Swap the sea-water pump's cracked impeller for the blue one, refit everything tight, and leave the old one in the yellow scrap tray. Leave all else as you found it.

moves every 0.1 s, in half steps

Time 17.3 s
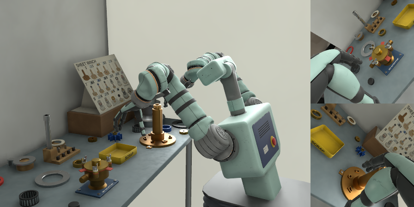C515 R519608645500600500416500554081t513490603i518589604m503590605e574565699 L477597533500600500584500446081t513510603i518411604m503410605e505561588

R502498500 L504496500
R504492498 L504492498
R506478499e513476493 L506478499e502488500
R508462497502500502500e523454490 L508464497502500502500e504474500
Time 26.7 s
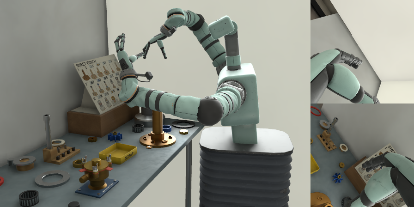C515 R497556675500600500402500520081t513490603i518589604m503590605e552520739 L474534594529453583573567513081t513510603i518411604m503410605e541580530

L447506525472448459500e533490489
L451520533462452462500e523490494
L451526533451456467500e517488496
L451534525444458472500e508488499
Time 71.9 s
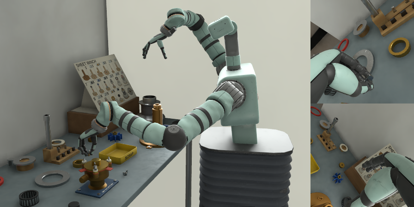C515 R497556675500600500402500520081t513490603i518589604m503590605e552520739 L429643595501600500600499491006t513471605i519452606m503452606e514612554

L504580539500526502500m501504498
L505572535500522500500t501491497i499507497
L503554526500516500500t501490497i499508497
L505534513
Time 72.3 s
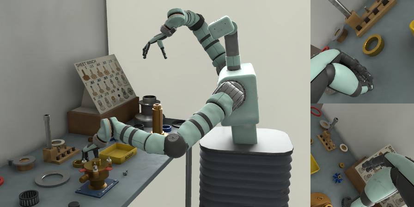C515 R497556675500600500402500520081t513490603i518589604m503590605e552520739 L429660602500600500597500475006t513471605i518453606m504453605e515620558

L504518502
hold
Lt502489496
hold
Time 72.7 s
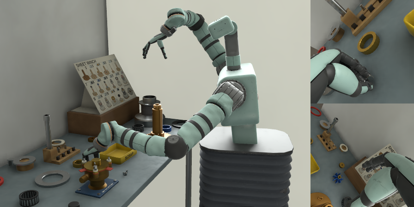C515 R497556675500600500402500520081t513490603i518589604m503590605e552520739 L429662602500600500597500474006t513471605i519453606m504453605e516621559

Lt502488496
L502498502t501494499i499504499m500502499
L502500502t499500500i500501500m500501500
L502500500t500501500i500499500m500499500
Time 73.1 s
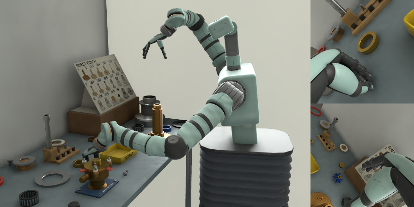C515 R497556675500600500402500520081t513490603i518589604m503590605e552520739 L429663603500600500597500474007t513472605i518452606m504452605e515621559

Lt500501500i500499500m500498500
L504494502t500502500i500498500m500497500
L504490502t500502500i500497500m500497500
L502478500t500508500i500490499m500491500
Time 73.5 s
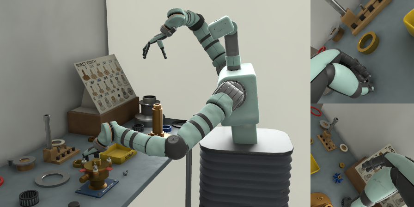C515 R497556675500600500402500520081t513490603i518589604m503590605e552520739 L429662602500600500597500474012t512474605i519450606m504450605e516621559

L502462500t500506500
L504448496500496500500i499494500
L507434487500488500500i499498500
L509422475500482500500
